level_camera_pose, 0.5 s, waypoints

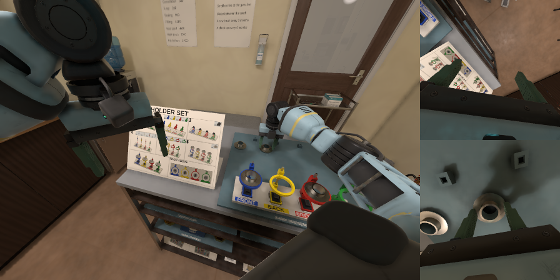R 299 463 578, 1 100 0, 97 -1 -26, 55. L -154 197 206, 0 100 0, -89 0 -45, 110. Base. Camera 1358, 0 59 81, 100 0 0
R575616395501600500597499474055 L461549302500600500411500455110 B500500500

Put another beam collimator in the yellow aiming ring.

R575616394500600500597500474031
